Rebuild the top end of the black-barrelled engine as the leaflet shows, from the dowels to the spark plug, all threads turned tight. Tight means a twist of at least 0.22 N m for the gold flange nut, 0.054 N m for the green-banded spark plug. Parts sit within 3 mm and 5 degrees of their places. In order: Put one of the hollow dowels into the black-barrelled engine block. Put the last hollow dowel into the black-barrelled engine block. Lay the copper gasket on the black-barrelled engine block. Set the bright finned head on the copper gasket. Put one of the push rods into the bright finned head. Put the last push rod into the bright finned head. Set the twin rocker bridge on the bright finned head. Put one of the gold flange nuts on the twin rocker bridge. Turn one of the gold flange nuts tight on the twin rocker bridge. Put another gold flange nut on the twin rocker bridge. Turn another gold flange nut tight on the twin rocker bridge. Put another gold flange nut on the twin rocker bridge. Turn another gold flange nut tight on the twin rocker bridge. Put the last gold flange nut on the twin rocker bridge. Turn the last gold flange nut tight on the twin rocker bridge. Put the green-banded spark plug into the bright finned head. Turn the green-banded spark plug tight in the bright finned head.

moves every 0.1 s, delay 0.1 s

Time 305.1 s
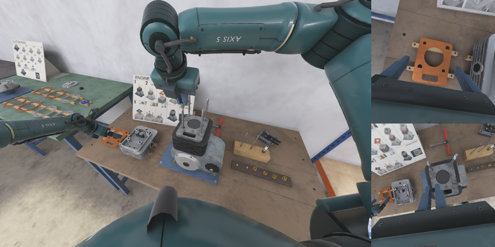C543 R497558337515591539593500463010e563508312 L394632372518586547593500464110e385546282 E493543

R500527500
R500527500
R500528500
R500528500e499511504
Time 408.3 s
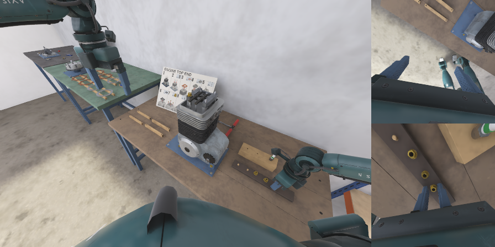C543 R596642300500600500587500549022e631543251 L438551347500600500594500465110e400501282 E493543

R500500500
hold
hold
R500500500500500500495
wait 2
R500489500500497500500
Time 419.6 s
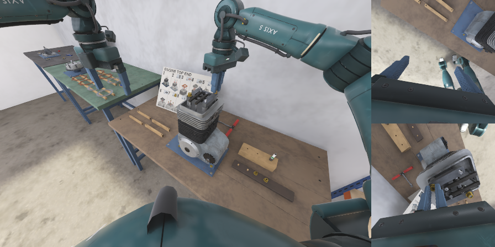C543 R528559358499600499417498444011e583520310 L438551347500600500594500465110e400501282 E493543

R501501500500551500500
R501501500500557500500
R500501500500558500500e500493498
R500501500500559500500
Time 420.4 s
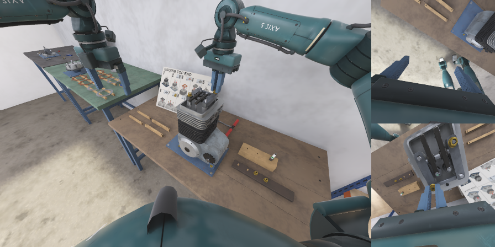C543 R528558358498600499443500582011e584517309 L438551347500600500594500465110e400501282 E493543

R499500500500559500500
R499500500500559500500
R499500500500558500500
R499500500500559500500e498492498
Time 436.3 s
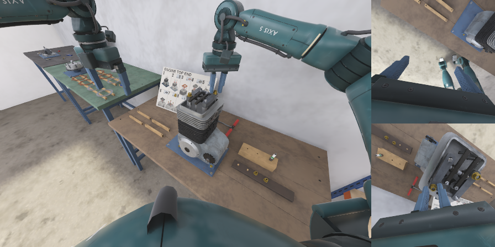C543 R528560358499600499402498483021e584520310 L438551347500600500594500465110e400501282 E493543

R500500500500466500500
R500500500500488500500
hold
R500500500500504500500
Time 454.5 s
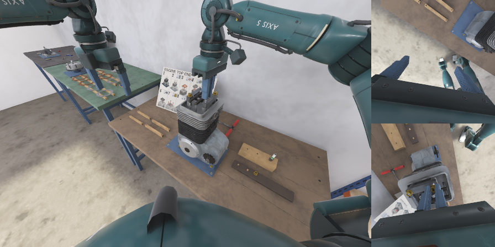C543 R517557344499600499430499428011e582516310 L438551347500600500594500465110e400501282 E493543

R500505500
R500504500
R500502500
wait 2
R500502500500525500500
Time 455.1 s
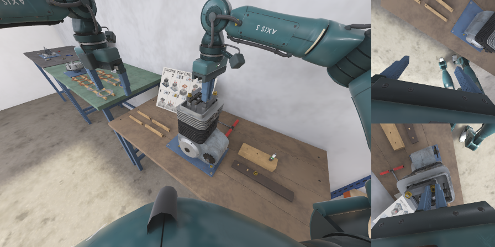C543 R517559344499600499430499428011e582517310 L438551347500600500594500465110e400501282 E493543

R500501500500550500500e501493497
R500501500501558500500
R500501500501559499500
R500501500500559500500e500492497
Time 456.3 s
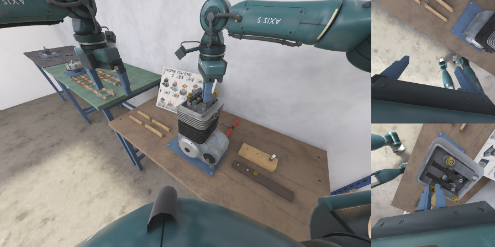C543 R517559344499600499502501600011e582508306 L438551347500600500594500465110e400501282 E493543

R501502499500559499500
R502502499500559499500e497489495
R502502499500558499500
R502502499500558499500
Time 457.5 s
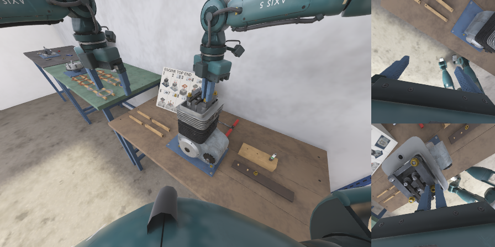C543 R517558345498600500542501409011e576491298 L438551347500600500594500465110e400501282 E493543

R501503498499512499500
hold
hold
R500500500500500500500
hold
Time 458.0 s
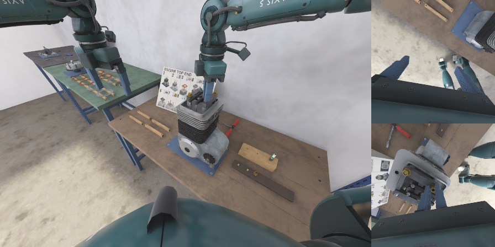C543 R517558344498600500512500401011e575491298 L438551347500600500594500465110e400501282 E493543

hold
hold
R500500500500500500510
hold
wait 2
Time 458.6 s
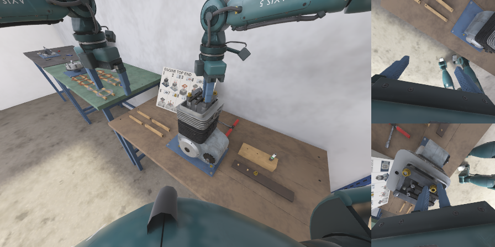C543 R517558345498600500512500401021e575491298 L438551347500600500594500465110e400501282 E493543

R500500500500498500500
R500500500499479499500
R500500500499455499500
R500500500500444500500
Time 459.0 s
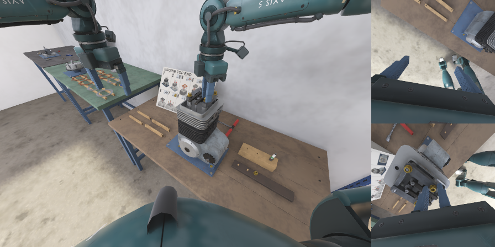C543 R517558344499600499535499406021e576492299 L438551347500600500594500465110e400501282 E493543

R500500500500442501500
R499500500499441501500
R499500500499441500500e504510505
R500500500500442500500
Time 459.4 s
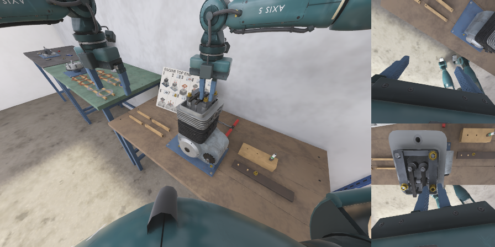C543 R517558344499600499595500468021e579498302 L438551347500600500594500465110e400501282 E493543

R500500500500441501500
R500500500500441501500
R500500500500442500500e503509504
R500500499500441500500
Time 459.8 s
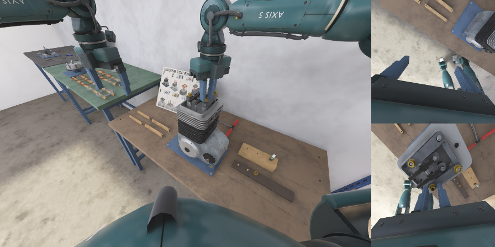C543 R517558344499600499584501554021e581503304 L438551347500600500594500465110e400501282 E493543

R501500499499441500500
R501501500499442500500
R500501500500441500500e502508503
R500500500500441500500
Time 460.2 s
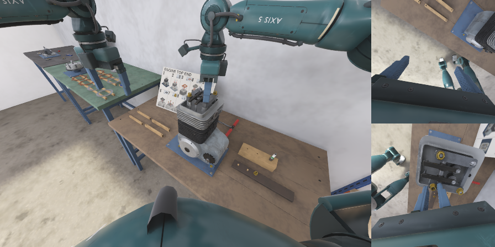C543 R517559344499600499511501599021e582508306 L438551347500600500594500465110e400501282 E493543

R500499500499441500500
R500501501499441500500
R500501500499441500500e500507503
R500500500500441500500
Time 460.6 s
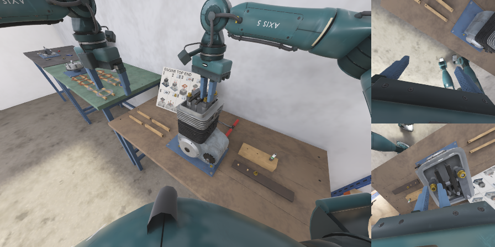C543 R517559344500600499429501571021e582512308 L438551347500600500594500465110e400501282 E493543

R500500500500441501500
R500500500499441500500
R500500501500441500500e499505502
R500500500500441500500
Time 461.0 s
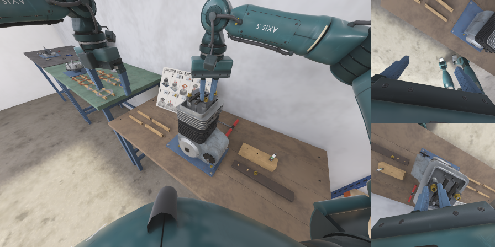C543 R517558344499600499401499488021e582516309 L438551347500600500594500465110e400501282 E493543

R500500500500443500487
R500500500500461500500
R500500500500485500500
hold
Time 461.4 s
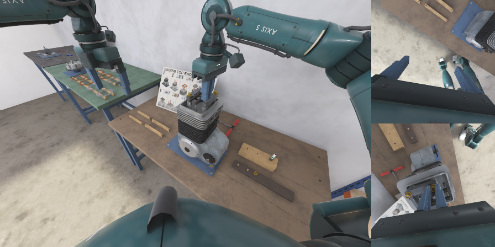C543 R517558344499600499430499429011e583518310 L438551347500600500594500465110e400501282 E493543

R501500501500502500500
R501500500500521499496
R501500500500544499500e499492498
R501500500500556500500
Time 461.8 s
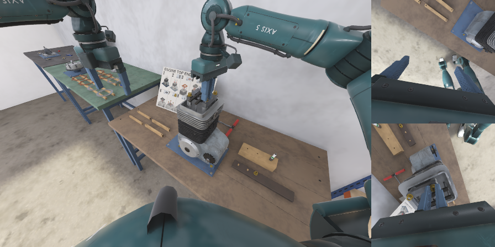C543 R517558344499600499416499445011e582518310 L438551347500600500594500465110e400501282 E493543

R501500500500559500500
R501500500500560500500e500491497
R501500500500560499500
R501500500500560499500
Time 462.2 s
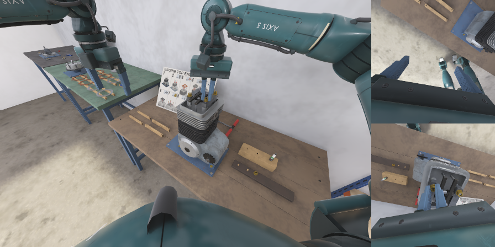C543 R517559344499600499405499530011e583515309 L438551347500600500594500465110e400501282 E493543

R501500500501559499500
R501500500501560499500e500489495
R501500500500560500500
R501500500500560500500
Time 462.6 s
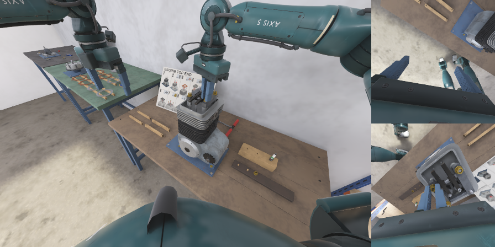C543 R517558344499600499463500593011e582511308 L438551347500600500594500465110e400501282 E493543

R501500500500560499500e499489495
R501500499500560499500
R501500499500560499500
R501500499500559499500
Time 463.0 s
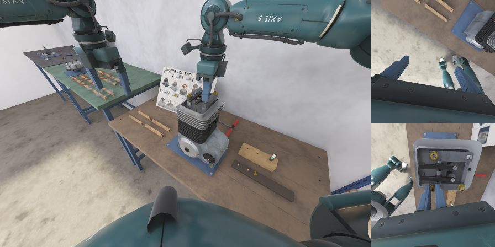C543 R517558344499600499550502587011e582507306 L438551347500600500594500465110e400501282 E493543

R501500499500560499500e496486494
R501500499500560499500
R501500499500561499500
R501500499500560499500
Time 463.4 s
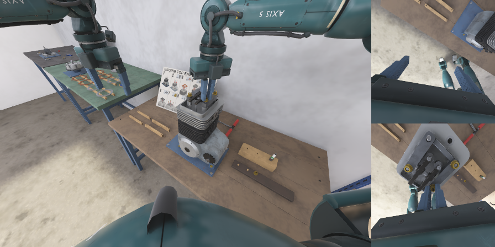C543 R517558344498600499599502515011e580502304 L438551347500600500594500465110e400501282 E493543

R501500499500559499500e493486494
R501500499500559499500
R501500500500560499500
R501500500500559499500
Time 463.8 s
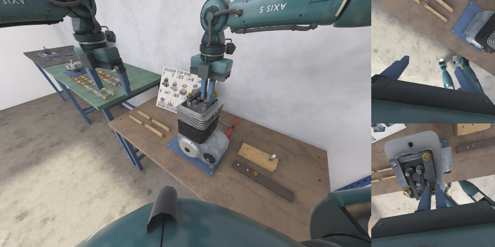C543 R517558344498600500573501432011e579497301 L438551347500600500594500465110e400501282 E493543

R501501500500557499510e490485492
R501500500500539499500
R500499500500516499500
R500500500
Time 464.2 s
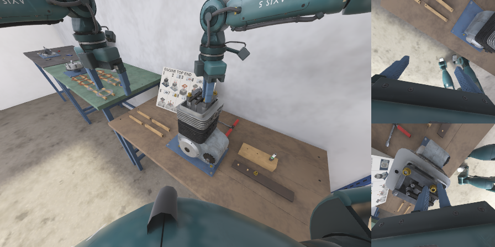C543 R517558345499600499514500401021e575491298 L438551347500600500594500465110e400501282 E493543

R500500500500498500500
R500500500500479500500
R500500500499456500500
R499501500499444501500
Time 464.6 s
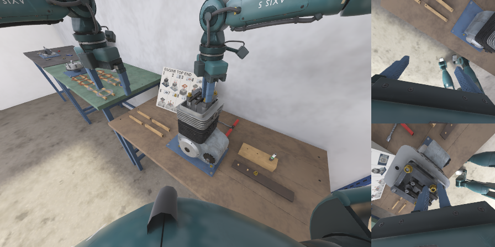C543 R517558344500600499535499406021e576492299 L438551347500600500594500465110e400501282 E493543

R499500500500442501500
R500500500500441500500
R500500500500441500500e504510505
R500500500499441501500
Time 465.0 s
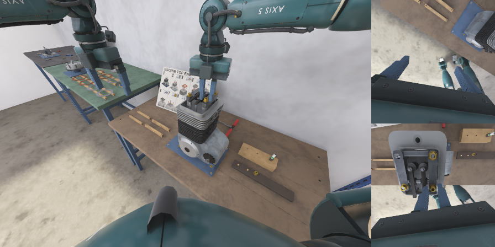C543 R517559344500600499595500468021e579498302 L438551347500600500594500465110e400501282 E493543

R500500499499441501500
R500500500500441500500
R500500500500441500500
R500500500500441500500e502508504
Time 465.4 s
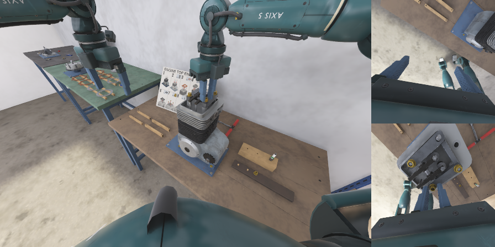C543 R517558344499600499584501554021e581503305 L438551347500600500594500465110e400501282 E493543

R500500500499442500500
R500500500499441500500
R501501500499441501500
R501500500500441501500e503508502
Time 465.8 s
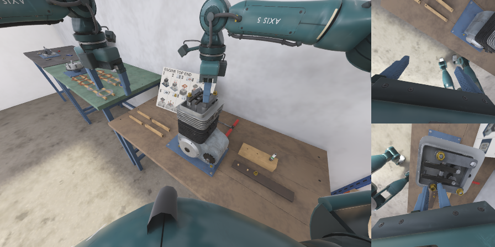C543 R517559344500600499511501599021e581508307 L438551347500600500594500465110e400501282 E493543

R500500500500442500500
R499499500500441500500
R500501500499440500500
R501501500499441500500e500506503
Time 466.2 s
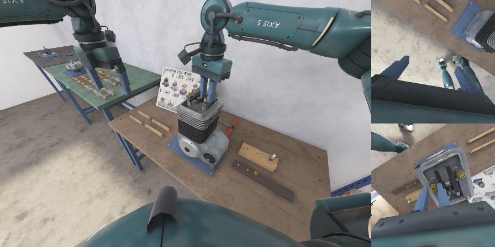C543 R517558344499600499429500570021e582512308 L438551347500600500594500465110e400501282 E493543

R500500500500442500500
R500499500500441500500
R500501500499441500500
R500500501499442500500e500506502
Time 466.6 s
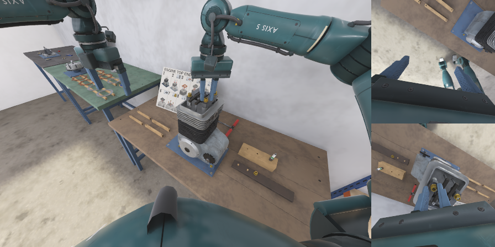C543 R518559344499600499401499488021e583516309 L438551347500600500594500465110e400501282 E493543

R500500500500443500487
R500500500500462500500
R500501500500484500500
hold
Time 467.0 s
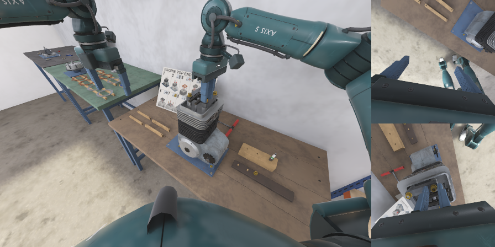C543 R518559344499600499430499429021e582518310 L438551347500600500594500465110e400501282 E493543

hold
hold
hold
hold
R501500501500525500496
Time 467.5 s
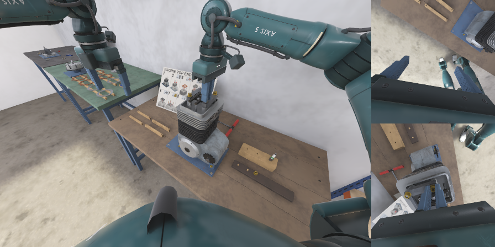C543 R517559344499600499431499428011e582519310 L438551347500600500594500465110e400501282 E493543

R501500500500550500500e500492497
R501500500500559500500
R501499500500559500500
R501499500501560499500
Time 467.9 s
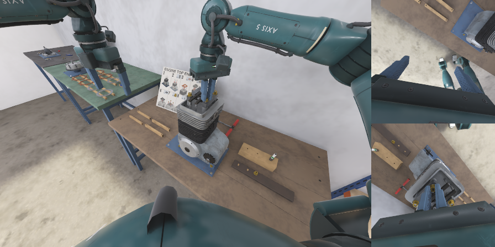C543 R517559344499600499402499479011e583516309 L438551347500600500594500465110e400501282 E493543

R501499500501560499500e500491497
R501499500500559500500
R501499500500560500500e500489496
R502499500500559499500
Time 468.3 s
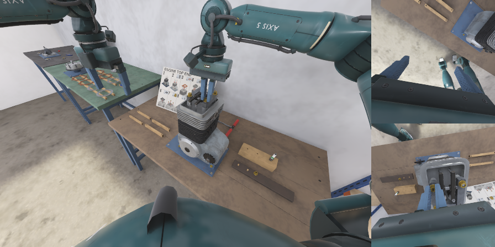C543 R517559344499600499423500563011e583513308 L438551347500600500594500465110e400501282 E493543

R502499500500559499500
R502499500500560499500
R501499499500559499500e498488495
R501499499500560499500
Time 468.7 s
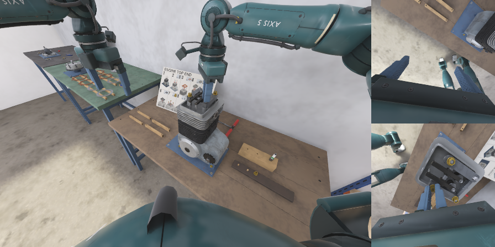C543 R517559344498600499500501600011e582510307 L438551347500600500594500465110e400501282 E493543

R501499499500559499500
R501499499500559499500
R501499499500560498500e495486494
R501499499500560498500
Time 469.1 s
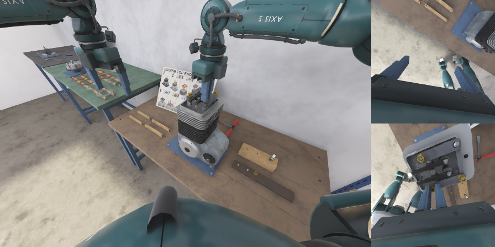C543 R517559344498600499578502562011e582505305 L438551347500600500594500465110e400501282 E493543

R501500499500559499500
R501500499500559499500
R501500499500559499500e494486493
R501500499500560499500
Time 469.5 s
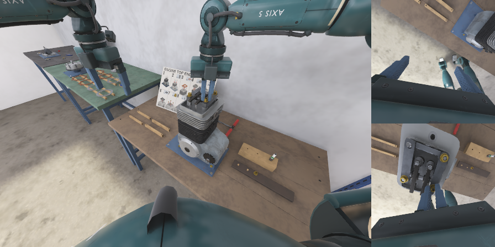C543 R517559344499600499597501477011e580500303 L438551347500600500594500465110e400501282 E493543

R501500499500559499500
R501500500500558499500
R501500500500554499510e491486493
R500500500500534499500
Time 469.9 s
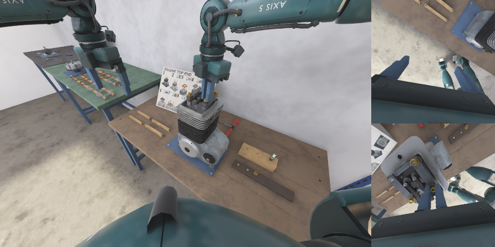C543 R517559344499600499542500409011e577494300 L438551347500600500594500465110e400501282 E493543

R500500500500512499500
hold
R500500500500495500500
R500499500500474500500
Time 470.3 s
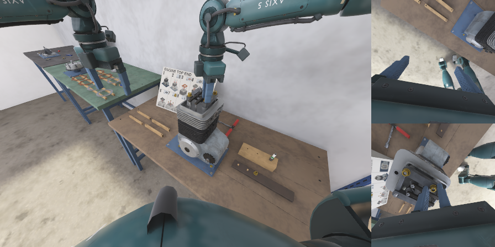C543 R517559344499600499513499401021e575492299 L438551347500600500594500465110e400501282 E493543

R500500500500453500500
R500500500499444500500
R500500500499442500500
R500500500500441501500e506511506
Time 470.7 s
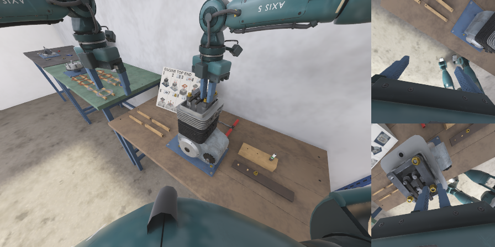C543 R517559344500600499566499425021e577496301 L438551347500600500594500465110e400501282 E493543

R500500500500441501500
R500500499500441501500
R500501499499441500500
R500500500499441500500e501509505
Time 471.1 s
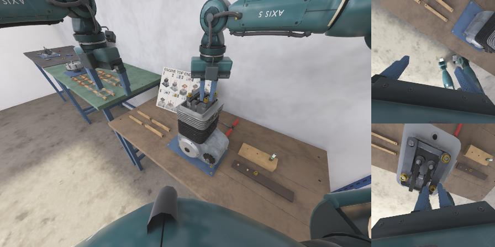C543 R517559344499600499600501505021e580502304 L438551347500600500594500465110e400501282 E493543

R500500500500441500500
R500500500500441501500
R500500500499442500500
R500500500500442500500
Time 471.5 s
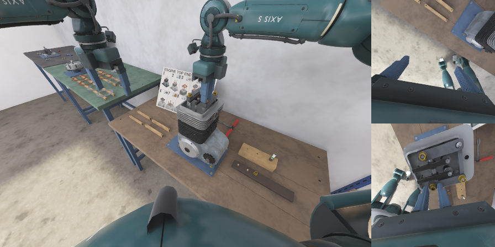C543 R517559344499600499558501582021e582507306 L438551347500600500594500465110e400501282 E493543

R500500500500442500500e502507502
R500500500499441500500
R500500500499441500500
R500500500499441501500
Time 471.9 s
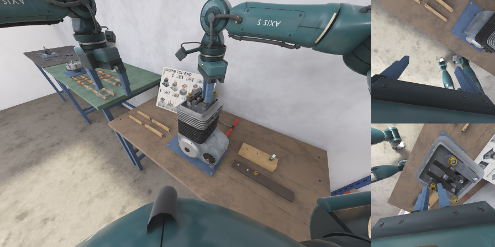C543 R517559344500600499473501596021e582510308 L438551347500600500594500465110e400501282 E493543

R500500500500441501500e502507502
R500500500500442500500
R500500500500441500500
R500501501500441500500
